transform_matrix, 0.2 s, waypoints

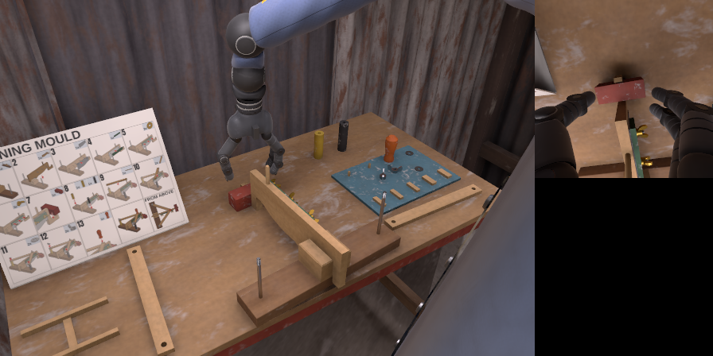R 878 -257 922, 5 0 -100, -26 -96 -1, 92, tips 0 -59 177, 15 55 178, -15 56 178. Base. Camera 58 247 1593, 67 -45 -59, -58 -82 -3
matrix: 0.964 -0.263 0.046 0.878 -0.264 -0.965 0.001 -0.257 0.044 -0.014 -0.999 0.922; gripper: 0.092; thumb: 0.000 -0.059 0.177; index: 0.015 0.055 0.178; middle: -0.015 0.056 0.178
base: 0.000 0.000 0.000

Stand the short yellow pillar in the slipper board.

matrix: 0.825 -0.563 0.047 0.882 -0.564 -0.826 -0.001 -0.278 0.039 -0.026 -0.999 0.943; gripper: 0.077; thumb: 0.000 -0.054 0.177; index: 0.015 0.043 0.178; middle: -0.015 0.044 0.178
